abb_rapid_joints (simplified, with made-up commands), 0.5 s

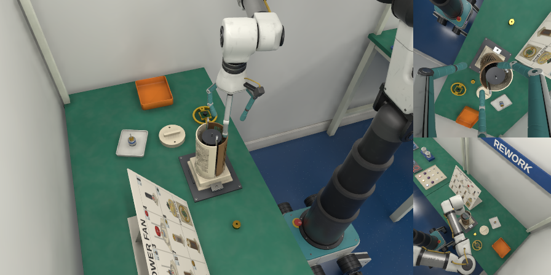R joints 64 53 -75 132 74 -96 74, 433 -171 253, 0 0 -100, 100 5 0, 81, tips 0 -46 199, 41 24 199, -42 24 199. Torso joints 535. Base. Camera 701 428 979, -20 -60 -78, -96 29 3
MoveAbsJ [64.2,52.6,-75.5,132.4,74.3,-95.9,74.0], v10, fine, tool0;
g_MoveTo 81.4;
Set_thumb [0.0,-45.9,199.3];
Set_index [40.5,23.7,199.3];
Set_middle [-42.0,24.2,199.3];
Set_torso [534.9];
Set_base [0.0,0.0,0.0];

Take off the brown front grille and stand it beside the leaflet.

MoveAbsJ [61.7,52.2,-77.2,130.8,70.1,-93.7,73.0], v50, fine, tool0;
g_MoveTo 37.0;
Set_thumb [0.0,-21.5,199.4];
Set_index [20.8,11.9,199.4];
Set_middle [-22.2,12.5,199.2];
Set_base [0.0,0.2,0.0];
